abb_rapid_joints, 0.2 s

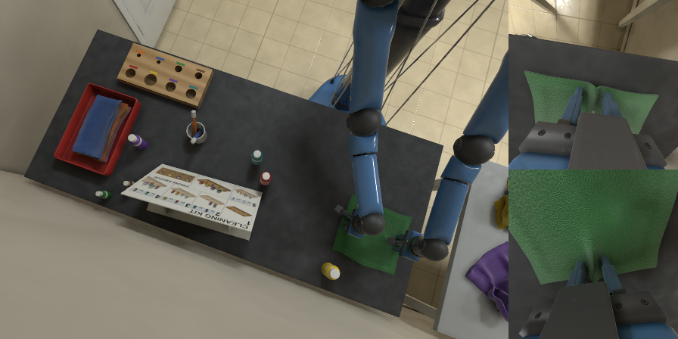R joints -17 42 41 0 -84 -62, 636 -41 16, 0 0 -100, 98 -18 0, 33. L joints -6 47 32 0 -79 85, 672 155 16, 0 0 -100, 98 -18 0, 39. Torso joints 689. Base. Camera 707 -398 1188, -17 -4 -98, -20 98 0
T_ROB_R: MoveAbsJ [-17.5,42.4,41.3,-0.2,-83.5,-62.2], vmax, fine, tool0;
T_ROB_R: g_MoveTo 33.2;
T_ROB_L: MoveAbsJ [-5.8,47.1,32.4,0.3,-79.5,85.5], vmax, fine, tool0;
T_ROB_L: g_MoveTo 38.9;
Set_torso [688.7];
Set_base [0.0,0.0,0.0];

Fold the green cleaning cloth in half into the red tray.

T_ROB_R: MoveAbsJ [-17.5,42.8,39.6,-0.1,-82.4,-62.2], vmax, fine, tool0;
T_ROB_R: g_MoveTo 31.5;
T_ROB_L: MoveAbsJ [-5.7,48.2,29.4,0.4,-77.8,85.4], vmax, fine, tool0;
T_ROB_L: g_MoveTo 30.9;
Set_base [0.0,-0.1,0.0];
